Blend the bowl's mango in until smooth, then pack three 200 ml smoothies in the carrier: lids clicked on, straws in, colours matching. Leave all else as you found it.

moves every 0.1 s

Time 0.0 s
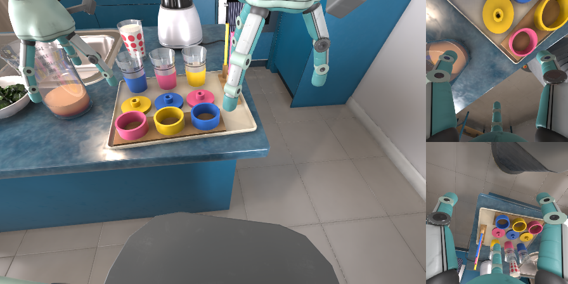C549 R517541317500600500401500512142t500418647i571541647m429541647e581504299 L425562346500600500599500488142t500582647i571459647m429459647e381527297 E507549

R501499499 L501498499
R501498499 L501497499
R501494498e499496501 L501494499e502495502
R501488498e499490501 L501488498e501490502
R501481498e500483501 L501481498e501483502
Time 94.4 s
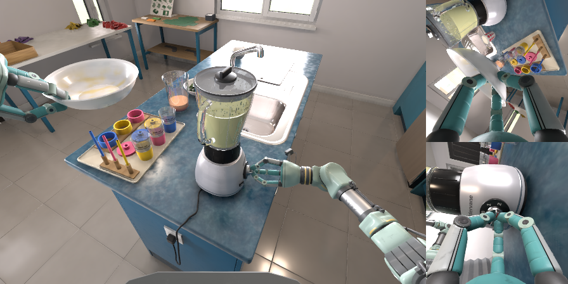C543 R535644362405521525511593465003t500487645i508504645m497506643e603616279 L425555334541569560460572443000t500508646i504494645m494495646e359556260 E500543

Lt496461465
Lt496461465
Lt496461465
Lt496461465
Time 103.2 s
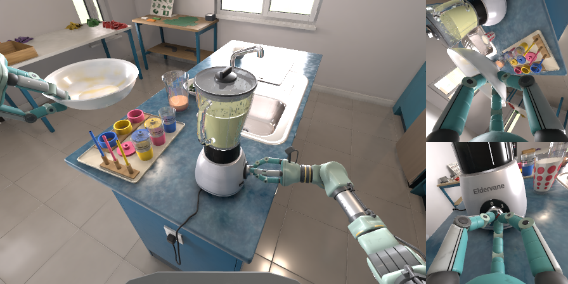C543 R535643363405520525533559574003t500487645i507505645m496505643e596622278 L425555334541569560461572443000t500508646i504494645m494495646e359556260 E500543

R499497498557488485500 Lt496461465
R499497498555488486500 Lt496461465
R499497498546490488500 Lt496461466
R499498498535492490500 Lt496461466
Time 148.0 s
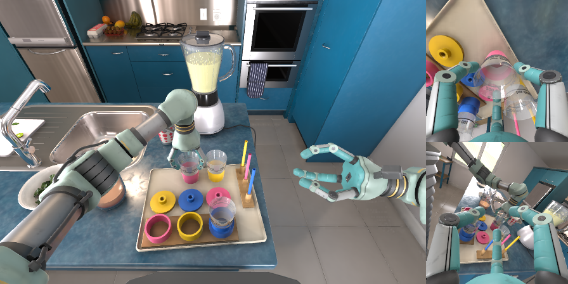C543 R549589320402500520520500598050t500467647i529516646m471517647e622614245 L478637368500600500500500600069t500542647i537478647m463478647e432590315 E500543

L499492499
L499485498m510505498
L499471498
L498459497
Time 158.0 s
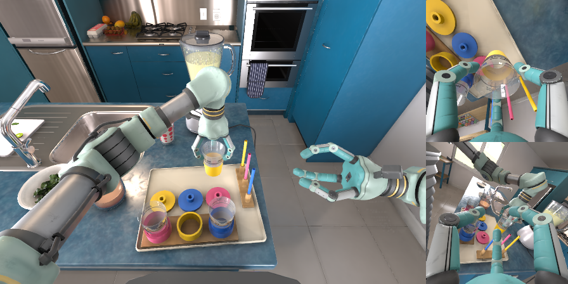C543 R549589320402500520520500598050t500467647i529516646m471517647e622614245 L498619362500600501501499600068t500542646i537479646m464479646e443577320 E500543

L467497421
L466499417
L466500416
L468501420e452495489
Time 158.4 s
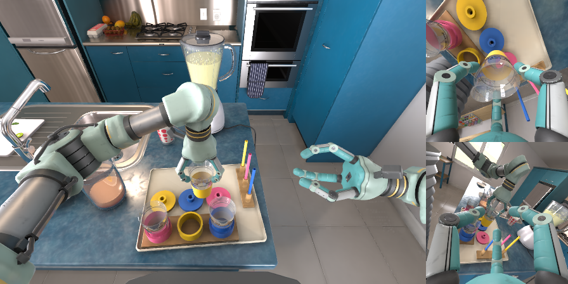C543 R549589320402500520520500598050t500467647i529516646m471517647e622614245 L489618339500600502501498600068t500542646i537479646m464479646e424577318 E500543

L471503426e461498489
L478509445e472508489
L486514465
L493514483
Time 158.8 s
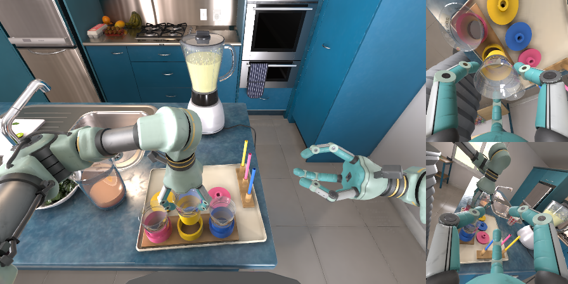C543 R549589321402500520520500598050t500467647i529516646m471517647e622614245 L482621320500600501501499600068t500542646i537479646m464479646e414578314 E500543

hold
L499504497499500500500
hold
L499499499
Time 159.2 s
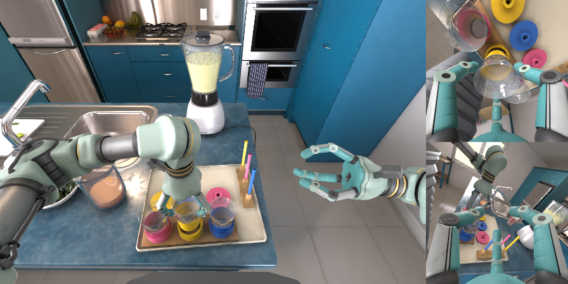C543 R549589321402500520520500598050t500467647i529516646m471517647e622614245 L481623319500600500501500600068t500542646i537479646m464479646e413580313 E500543

hold
hold
hold
Li490507498m510506498
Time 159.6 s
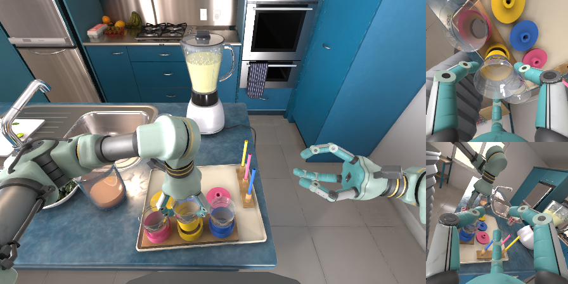C543 R549589321402500520520500598050t500467647i529516646m471517647e622614245 L481624319500600500501500600068t500542646i537479646m464479646e413580313 E500543

L499498500
hold
hold
hold
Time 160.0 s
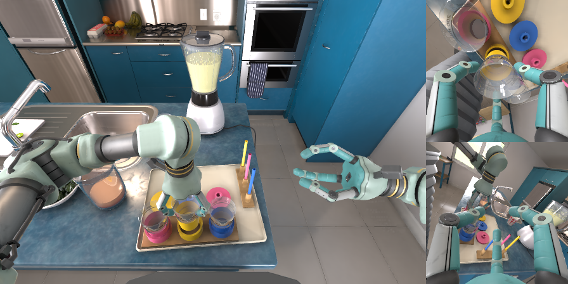C543 R549589321402500520520500598050t500467647i529516646m471517647e622614245 L481623319500600500501500600068t500542646i537479646m464479646e413580313 E500543

L499503499
L499507499
L499516499
L500522499501499500500
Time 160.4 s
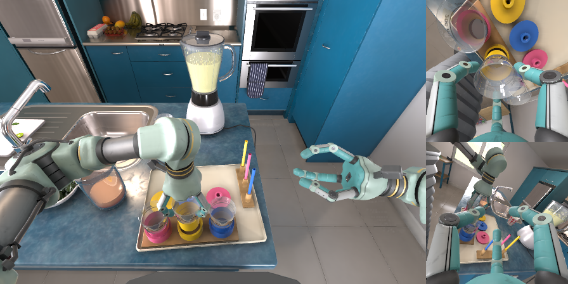C543 R549589321402500520520500598050t500467647i529516646m471517647e622614245 L481625319500600500501500600068t500542646i537479646m464479646e413582313 E500543

L500525498
L500524498
L499518498
L499513499
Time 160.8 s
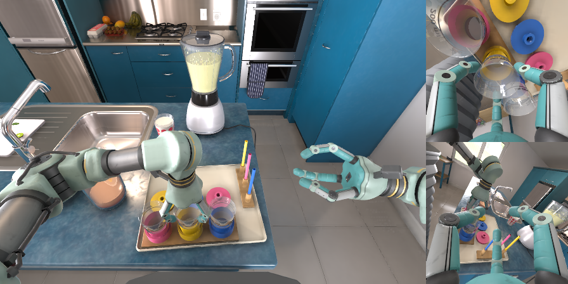C543 R549589321402500520520500598050t500467647i529516646m471517647e622614245 L482633319500600500500500600068t500542646i537479646m464479646e414588311 E500543

L499506499500500499500
hold
hold
hold
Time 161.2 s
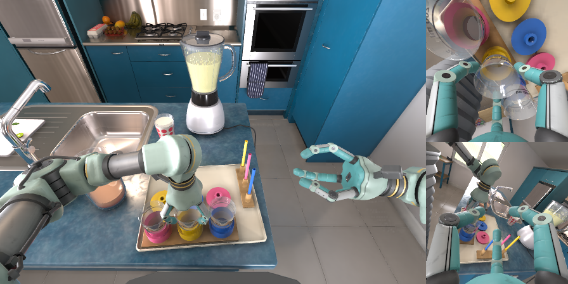C543 R549589321402500520520500598050t500467647i529516646m471517647e622614245 L482635319500600500500500600068t500542646i537479646m464479646e413590310 E500543

hold
hold
Lt500496499i495503499m505503499
Lt500501500i499500500m500500501
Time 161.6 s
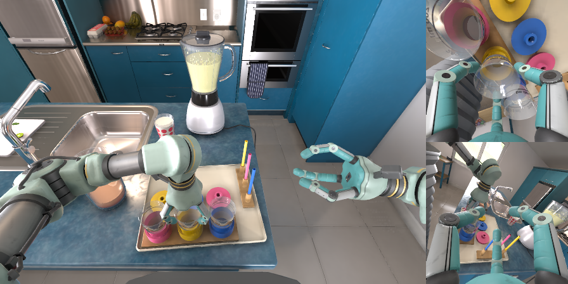C543 R549589321402500520520500598050t500467647i529516646m471517647e622614245 L482635319500600500500500600068t500542646i537479646m464479646e413590310 E500543

Lt500502500i501499500m499499500
Lt500503500i502499500m498499500
Lt500503500i503498500m497498500
Lt500507500i507496500m493496500
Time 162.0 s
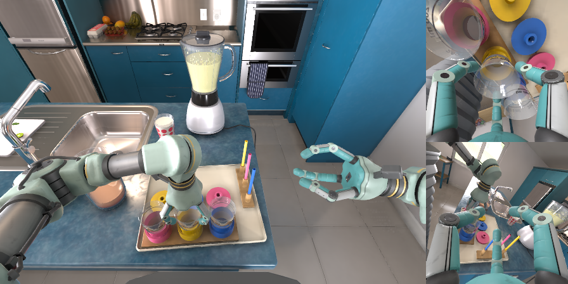C543 R549589321402500520520500598050t500467647i529516646m471517647e622614245 L482635319500600500500500600074t500545646i539478646m461478647e413590310 E500543

Lt500511500i509494500m490494500
hold
hold
hold
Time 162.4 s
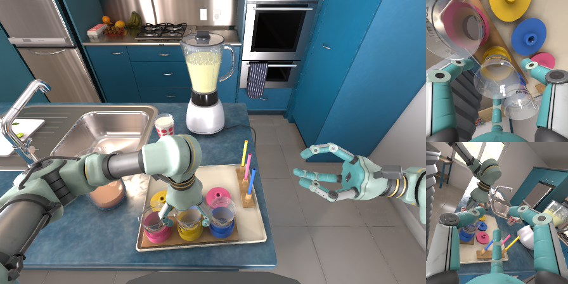C543 R549589321402500520520500598050t500467647i529516646m471517647e622614245 L482635319500600500500500600094t500555647i547472646m452472647e413590310 E500543

hold
L499499499
L499496499
L499491499
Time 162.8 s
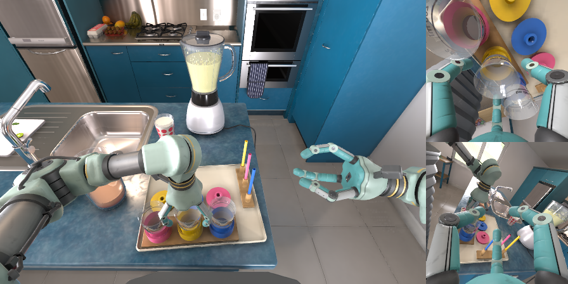C543 R549589321402500520520500598050t500467647i529516646m471517647e622614245 L482635319500600500500500600095t500556646i548472646m452472647e413590310 E500543

L499480499e501485507
L499466499e501473511
L498454500500499500500e500460514
L497445503501496501500e499448516
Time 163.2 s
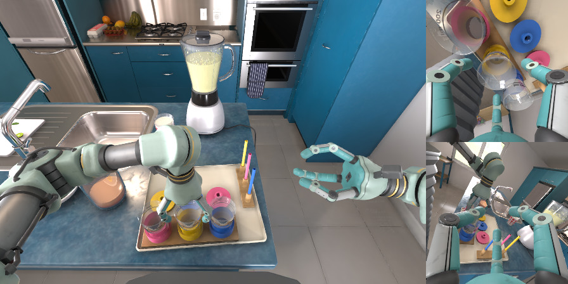C543 R549589321402500520520500598050t500467647i529516646m471517647e622614245 L482629319500600500500500600095t500556646i548472646m452472647e413584312 E500543

L493441512503489501500e497440514
L487438524505478502500e493436510
L482436534508468502500e489433505
L479434539509462501500e490431500
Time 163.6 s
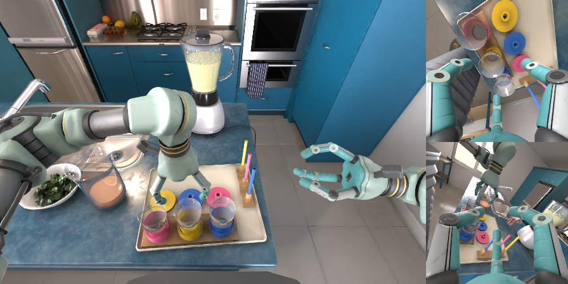C543 R549589321402500520520500598050t500467647i529516646m471517647e622614245 L479609325498600504482495598095t500556646i548472646m452472647e411565316 E500543

L478432538510459500500e488431496
L478430536511459498500e488434492
L478427531511459496500e489435488
L479423527512459494500e489436484
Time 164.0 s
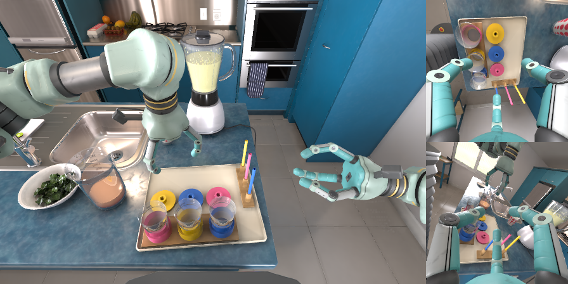C543 R549589320402500520520500598050t500467647i529516646m471517647e622614245 L473588337495599514443486581095t500556646i548472646m452472647e408543314 E500543

L478422522512460492500e488439480
L479422518512460491500e490442478
L479421514511461489500e490445475
L479420510511462488500e491447472
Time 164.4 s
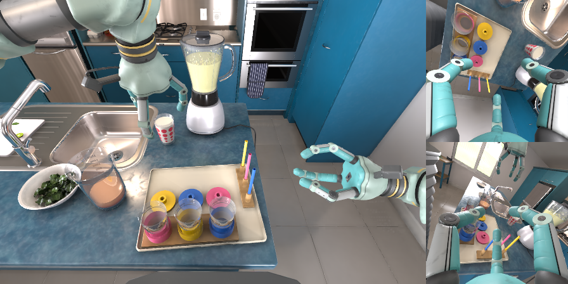C543 R549589320402500520520500598050t500467647i529516646m471517647e622614245 L466565344495597524414484548095t500556646i548472646m452472647e404525308 E500543

L480420505511464486500e491450470
L481423500511466486500e491454468
L483432497510471487500e493462471
L487447495507477489500
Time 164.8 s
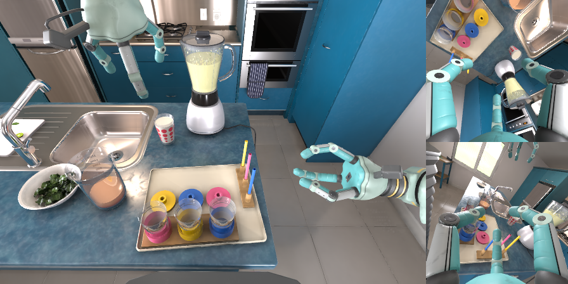C543 R549589321402500520520500598050t500467647i529516646m471517647e622614245 L461542346498594534401494512095t500556646i548472646m452472647e401510298 E500543

L491465496505485493500
hold
hold
L498497499
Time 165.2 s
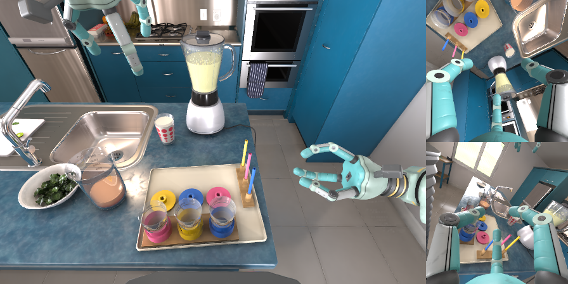C543 R549589321402500520520500598050t500467647i529516646m471517647e622614245 L459533345500593537400500499095t500556646i548472646m452472647e401505294 E500543

hold
hold
hold
hold
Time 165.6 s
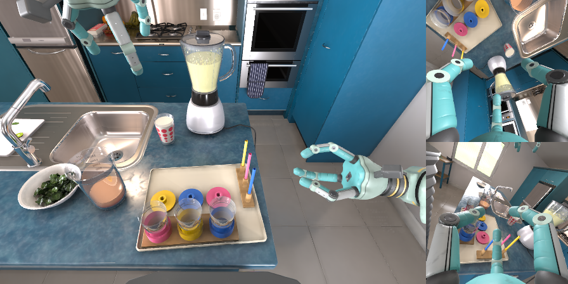C543 R549589321402500520520500598050t500467647i529516646m471517647e622614245 L459533345499593538400500499095t500556646i548472646m452472647e401505293 E500543

hold
hold
L499499498
hold
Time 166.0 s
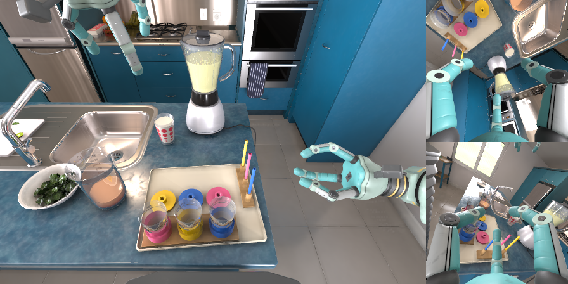C543 R549589321402500520520500598050t500467647i529516646m471517647e622614245 L459533345499593538400500499095t500556646i548472646m452472647e401505294 E500543

hold
hold
B499495505
B496485515
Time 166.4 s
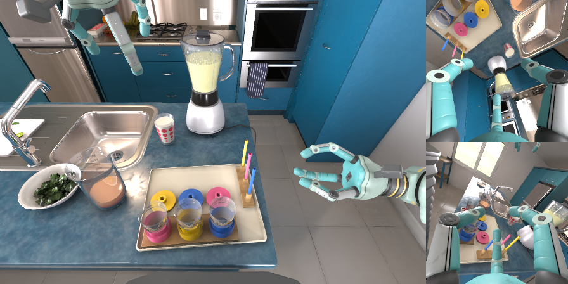C543 R549589321402500520520500598050t500467647i529516646m471517647e623614245 L459533345499593538400500499095t500556646i548472646m452472647e401505293 E500543

B493473526
B491463536
B489454545
B487446553
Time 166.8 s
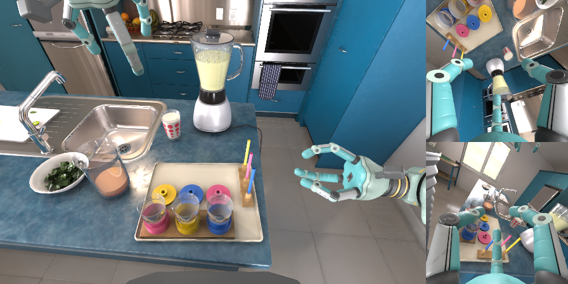C543 R550588320402501520520500598050t500467647i529516646m471517647e627614246 L460533345500593538400500499095t500556646i548472646m452472647e405504291 E500543

B486440558
B486437561
B486436563
B487437562
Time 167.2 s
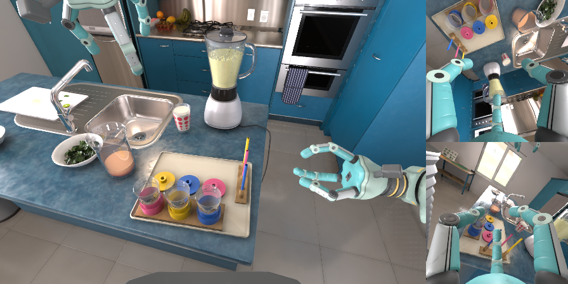C543 R549589321402500520520500598050t500467647i529516646m471517647e622614246 L459533345499593538400500499095t500556646i548472646m452472647e401505294 E500543

B487440559
B488445554
B489451548
B491460539
